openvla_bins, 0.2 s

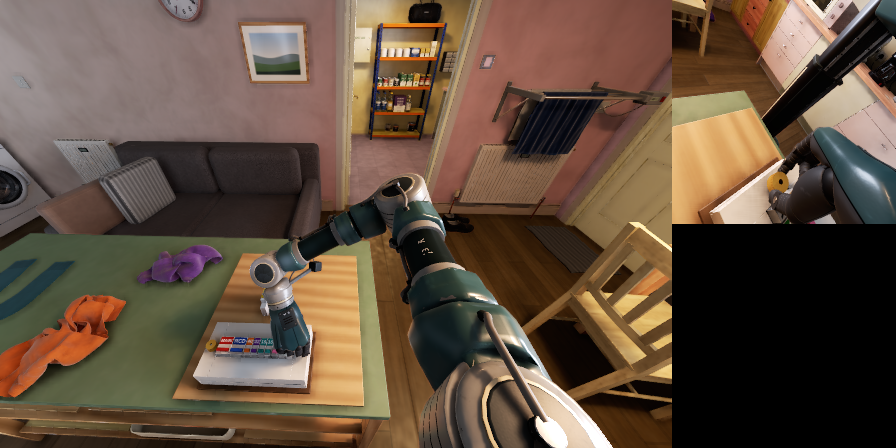R -88 306 563, 0 78 63, 45 56 -69, 9, tips 15 30 124, 16 62 125, 6 45 63, -10 42 56, -22 42 51. Base. Camera 1495, 0 -78 -63

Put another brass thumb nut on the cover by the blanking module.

128 131 130 128 147 143 0 128 128 128 128 128 128 128 128 128 128 128 128 128 128 128 128 128 128
